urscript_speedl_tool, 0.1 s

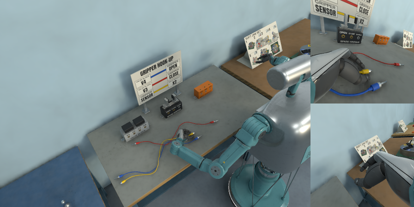R 644 1070 1384, -69 57 44, 54 -1 84, 15, tips 15 26 124, 15 68 125, 6 44 74. L 77 1286 909, 75 57 34, 42 0 -91, 15, tips 15 -26 124, 15 -67 125, 6 -44 74. Base. Camera 1301, -10 72 69, 99 14 0

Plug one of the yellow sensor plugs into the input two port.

speedl(in_tool([0.000, 0.000, 0.000, 0.00, 0.00, 0.00]), a=5) # right
rq_move(215) # right
set_thumb([0.000, 0.000, 0.000]) # right
set_index([0.000, 0.000, 0.000]) # right
set_middle([0.000, 0.000, 0.000]) # right
speedl(in_tool([-0.008, -0.002, 0.004, 0.00, 0.00, 0.00]), a=5) # left
rq_move(217) # left
set_thumb([0.000, 0.000, 0.000]) # left
set_index([0.000, 0.000, 0.000]) # left
set_middle([0.000, 0.000, 0.000]) # left
set_base([0.000, 0.000, 0.00])
